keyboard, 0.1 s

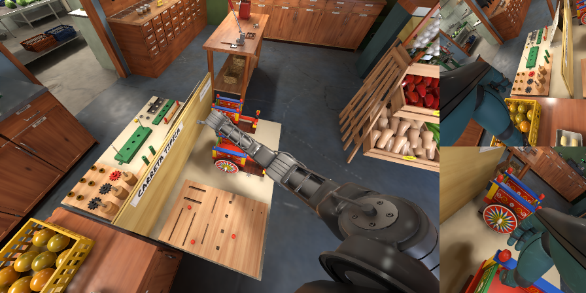R -3 716 618, 2 100 -1, 28 0 96, 42, tips 15 18 124, 24 75 126, 6 75 125, -10 40 66. L -463 265 -193, 0 100 0, 33 0 -94, 96, tips 15 12 123, 21 -106 124, 4 -106 125, -13 -107 122. Base. Head -48 55. Camera 1806, 0 81 58, 100 0 0

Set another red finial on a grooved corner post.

R> a17 f5 s18 q3
